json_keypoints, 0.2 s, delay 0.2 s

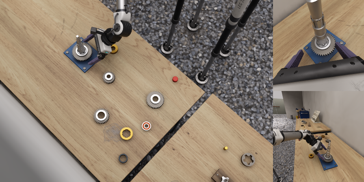R 758 -217 63, 61 -40 -68, -55 -84 0, 109. Base. Camera 1119 390 1528, -24 -20 -95, -69 72 2
{"arm": {"points": [684.9, -169.0, 145.2, 793.6, -162.9, 63.4, 723.1, -270.6, 63.0]}, "base": [0.0, 0.0, 0.000]}

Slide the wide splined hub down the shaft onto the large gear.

{"arm": {"points": [707.7, -84.7, 165.1, 815.3, -67.7, 83.4, 756.1, -182.0, 83.0]}}
